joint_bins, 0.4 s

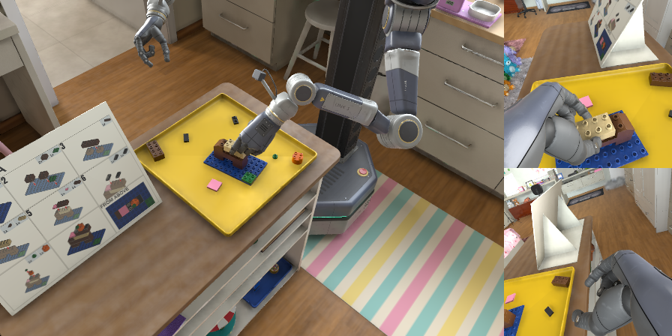R joints 83 103 -117 93 6 25 150, 520 -332 165, 21 79 -57, 97 -25 0, 23, tips 15 20 125, 15 73 125, 7 44 74, -10 41 66, -22 39 59. L joints 36 47 -72 101 26 -69 72, 549 30 81, 11 -48 -87, -98 -21 -1, 14, tips 15 -28 124, 15 -69 125, 6 -44 63, -10 -42 56, -22 -42 51. Torso joints 430. Base. Camera 1109 572 916, -49 -42 -77, -68 73 3

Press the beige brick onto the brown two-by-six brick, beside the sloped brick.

128 128 128 128 128 128 128 62 128 128 128 128 128 128 128 128 128 128 128 128 128 128 128 127 124 127 127 124 130 131 0 128 128 128 128 128 128 128 128 128 128 128 128 128 128 128 128 128 128 128
